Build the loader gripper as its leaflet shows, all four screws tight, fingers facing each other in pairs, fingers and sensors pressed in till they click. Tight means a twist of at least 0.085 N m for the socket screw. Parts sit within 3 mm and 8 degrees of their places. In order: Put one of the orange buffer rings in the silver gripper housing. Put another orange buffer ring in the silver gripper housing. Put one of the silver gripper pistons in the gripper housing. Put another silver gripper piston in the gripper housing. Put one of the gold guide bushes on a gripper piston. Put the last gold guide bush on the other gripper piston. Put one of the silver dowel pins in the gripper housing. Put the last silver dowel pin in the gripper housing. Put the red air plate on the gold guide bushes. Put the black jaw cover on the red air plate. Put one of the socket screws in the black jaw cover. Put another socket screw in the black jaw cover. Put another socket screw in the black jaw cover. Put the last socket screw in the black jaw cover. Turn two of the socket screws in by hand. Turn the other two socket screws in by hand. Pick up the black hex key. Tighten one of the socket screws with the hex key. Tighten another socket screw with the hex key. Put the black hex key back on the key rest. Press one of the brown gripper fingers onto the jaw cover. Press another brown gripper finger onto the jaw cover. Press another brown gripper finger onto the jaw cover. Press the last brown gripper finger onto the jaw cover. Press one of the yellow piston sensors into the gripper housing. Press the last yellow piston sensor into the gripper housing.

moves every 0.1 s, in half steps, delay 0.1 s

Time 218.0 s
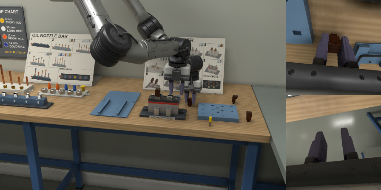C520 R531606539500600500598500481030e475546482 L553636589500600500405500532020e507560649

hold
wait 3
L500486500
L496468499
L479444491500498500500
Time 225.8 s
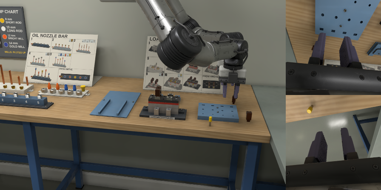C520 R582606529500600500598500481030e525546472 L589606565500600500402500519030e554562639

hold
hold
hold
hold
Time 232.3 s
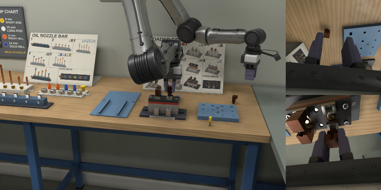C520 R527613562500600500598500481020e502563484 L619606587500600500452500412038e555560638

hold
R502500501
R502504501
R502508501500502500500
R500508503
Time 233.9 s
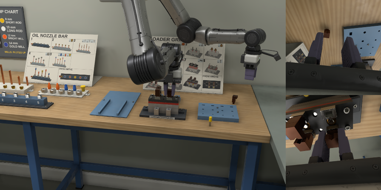C520 R527616563500600500598500480020e502564485 L619606587500600500452500412038e555560638

R500520500
hold
hold
R501508498
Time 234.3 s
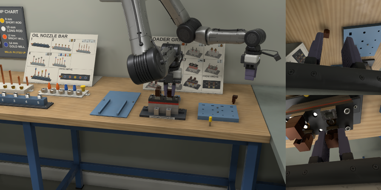C520 R527617563500600501598500481020e502564485 L619606587500600500452500412038e555560638

R501500498
R501498498
hold
hold
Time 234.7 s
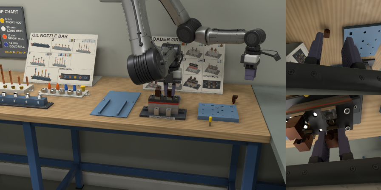C520 R527617563500600501598500481020e502564485 L619606587500600500452500412038e555561638

hold
Le510492510
Le526482528
Le536476539
L502500501e540472539
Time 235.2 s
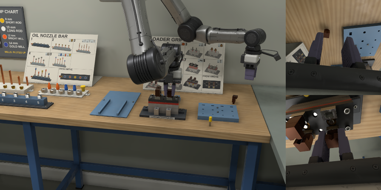C520 R527617563500600501598500481020e502563485 L619606587500600500452500412038e558559641

Le541466538
Le541462532
Le540462529
Le541460525
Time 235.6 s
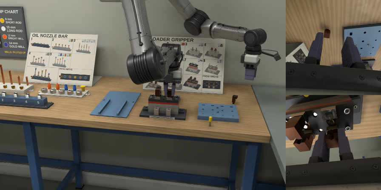C520 R527617563500600501598500481020e502563485 L620606587501600500452500412038e567552649

Le539456521
Le539454515
Le538452513
Le538452510
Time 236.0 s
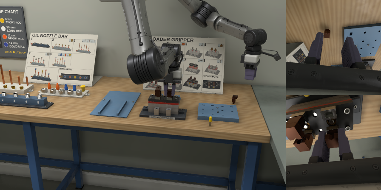C520 R527617563500600501598500481020e502563485 L620606587500600500452500412038e576542653

Le536450503
Le534450499
Le534448496
Le532448492
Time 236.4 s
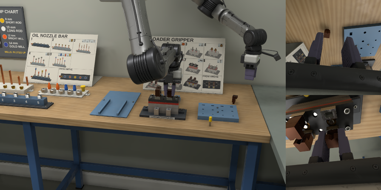C520 R527617563500600501598500481020e502563485 L619606587500600500452500412038e584531654

Le531448486
Le528446484
Le523452480
hold
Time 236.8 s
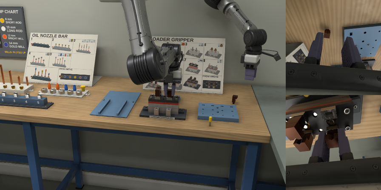C520 R527617563500600501598500481020e502564485 L620606587500600500452500412038e590520652

L500500500
hold
hold
hold
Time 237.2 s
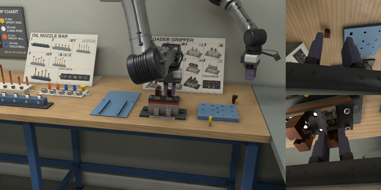C520 R527617563500600501598500481020e502563485 L619606587500600500452500412038e592516651

R501498498500500500510
hold
hold
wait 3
R497496500 L496502502
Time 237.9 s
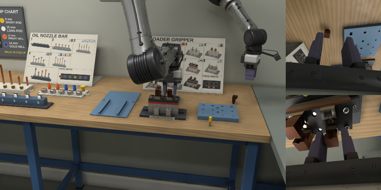C520 R527616562500600501598500481030e502563485 L620606587500600500452500412038e592516651

R497482500 L487510510
R507468495 L471522520
R522460482503500500500 L450538537e492514529
R543466462506500499503 L441550543e487518536
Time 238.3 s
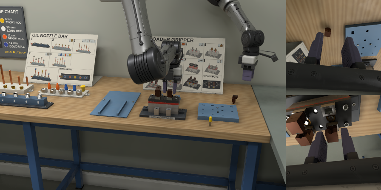C520 R528613562500600501598500481030e502563484 L616609589500600500452500412038e591518653

R566490440507500498500 L445560541e482528529
R581514426511500499500 L456558529
R586526423514500498500 L478544515
R586532423515500497500 L493528505
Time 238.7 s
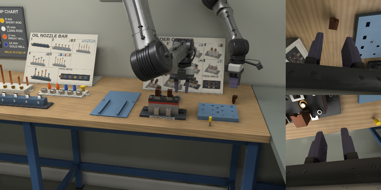C520 R541610550501600507598500481030e506556474 L605621598500600500452500412038e587523659

R585536425514500496500 L500514500
R579536432511502496500
R564538448510502497500
R546540465
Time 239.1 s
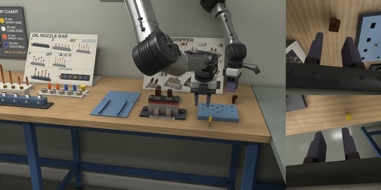C520 R559618534503599517598500481033e508549466 L604625598500600500452500412038e586526658

R522534485503500500500
R507524498
R502512501
hold
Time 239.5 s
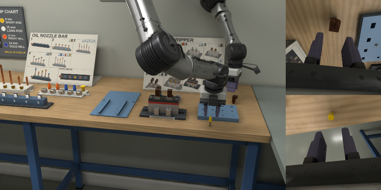C520 R565625530504598520598500481033e510549467 L604625598500600500452500412038e586526658

hold
R499500502
hold
hold
R499500502
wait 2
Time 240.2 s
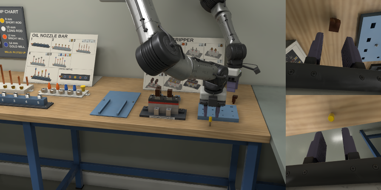C520 R565625530504598520598500481033e510550467 L604625598500600500452500412038e586526658

hold
L508512496502498501500
L516524492
L513540493
L505548497
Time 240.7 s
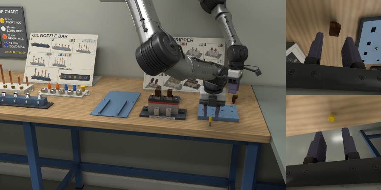C520 R565625530504598520598500481033e510550468 L606627598500600501453500412038e586527656

L500540500
L500526500
L502512501
hold
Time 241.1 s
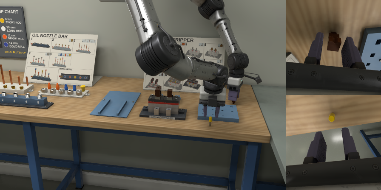C520 R565625530504598520598500481033e510550468 L606636597499600501453500412038e583533651

hold
L500500500500500500462
L500500500
hold
hold
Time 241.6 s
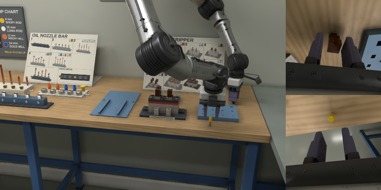C520 R565625530504598520598500481033e510550468 L606636597499600501453500412033e583534651

hold
hold
hold
hold
L500486500e509486505
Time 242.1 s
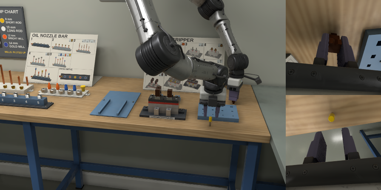C520 R565625530504598520598500481033e510550467 L606636597499600501453500412020e583534651

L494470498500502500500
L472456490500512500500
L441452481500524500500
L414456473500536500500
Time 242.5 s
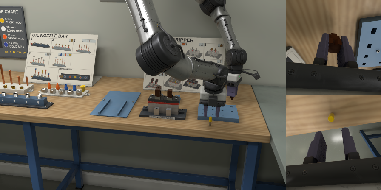C520 R565625530504598520598500481033e510550467 L602629596500600501447500415020e585529654

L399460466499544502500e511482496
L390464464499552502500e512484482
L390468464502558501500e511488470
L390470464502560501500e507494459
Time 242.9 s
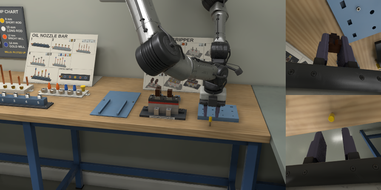C520 R565625530504598520598500481033e510550467 L580620589500600500421500439020e587525654

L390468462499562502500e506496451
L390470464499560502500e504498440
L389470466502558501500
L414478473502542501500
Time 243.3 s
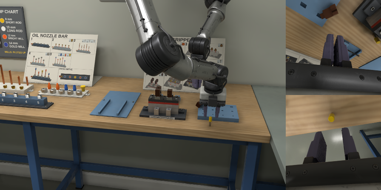C520 R565625530504598520598500481033e510550468 L555613581500600500402500481000e589524643

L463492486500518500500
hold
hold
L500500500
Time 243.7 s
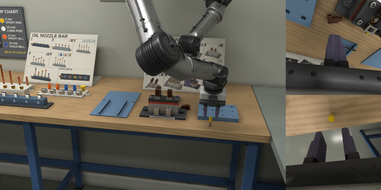C520 R565625530504598520598500481033e510550467 L547611578500600500400500495000e588524636

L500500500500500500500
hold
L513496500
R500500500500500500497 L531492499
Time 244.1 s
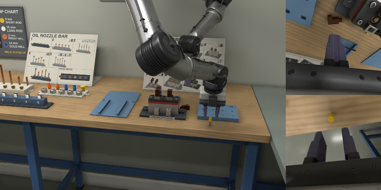C520 R565625530504598520598500481033e510550467 L548611578500600500400500495000e588524636

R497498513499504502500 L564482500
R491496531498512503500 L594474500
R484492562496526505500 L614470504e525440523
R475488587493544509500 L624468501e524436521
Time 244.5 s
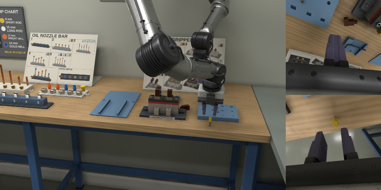C520 R564625535503598518596502474030e510551469 L564607578500600500400500495000e592518640

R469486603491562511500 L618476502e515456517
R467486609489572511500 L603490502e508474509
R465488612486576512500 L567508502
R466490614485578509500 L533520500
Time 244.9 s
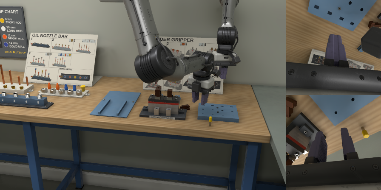C520 R557622557502600510573505432030e508562485 L588603578500600500400500495000e595508643

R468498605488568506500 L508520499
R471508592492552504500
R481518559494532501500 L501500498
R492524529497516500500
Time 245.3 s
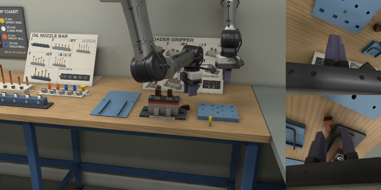C520 R551622579500600501535501406030e504572510 L590606578500600500400500495000e595509642

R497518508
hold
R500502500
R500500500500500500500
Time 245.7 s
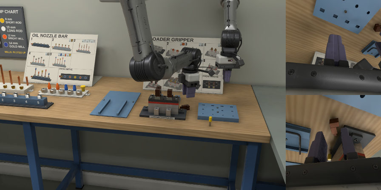C520 R550625581500600500531500405030e503573515 L590606578500600500400500495000e595509642

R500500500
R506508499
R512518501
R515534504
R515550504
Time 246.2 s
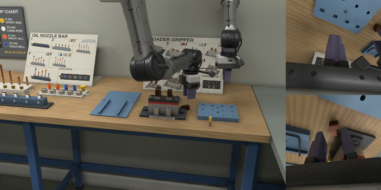C520 R551627581500600500531500405030e503573516 L590606578500600500400500495000e595509642

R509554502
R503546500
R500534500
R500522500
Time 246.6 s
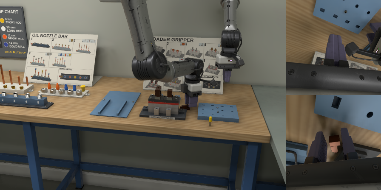C520 R553638582500600500531500405030e505573519 L590606578500600500400500495000e595509642

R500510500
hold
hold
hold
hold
